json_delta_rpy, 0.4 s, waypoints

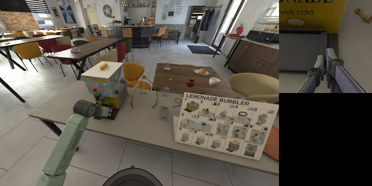R 696 129 65, 55 -21 -81, -37 -93 -1, 2. Base. Camera 241 -14 579, 77 -13 -62, -16 -99 0

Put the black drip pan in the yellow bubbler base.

{"arm": {"position": {"x": 2.1, "y": -1.7, "z": 1.3}, "rotation": {"roll": 0.1, "pitch": -0.4, "yaw": 0.0}, "grip": 0.00}}
